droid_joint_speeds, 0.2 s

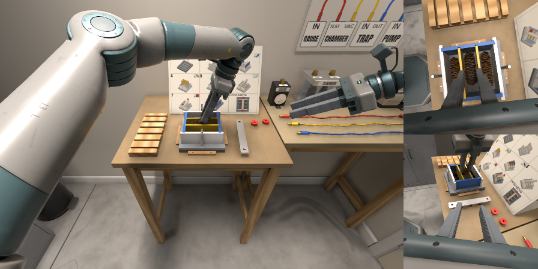R joints 73 72 -55 111 -62 61 -30, 589 -286 177, 34 74 -57, 91 -42 -1, 40. L joints 110 -5 -111 61 -72 100 150, 671 -12 96, 0 36 -93, 100 1 0, 27. Torso joints 584. Base. Head 0 40. Camera 140 -3 459, 76 0 -65, 0 -100 0

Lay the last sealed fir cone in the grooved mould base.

[0.00, -0.01, 0.00, 0.00, 0.00, 0.00, 0.00, 0.68, -0.01, 0.00, 0.00, -0.01, 0.00, 0.00, -0.01, 1.00, 0.000, 0.000, 0.000, 0.00, 0.00, 0.00]
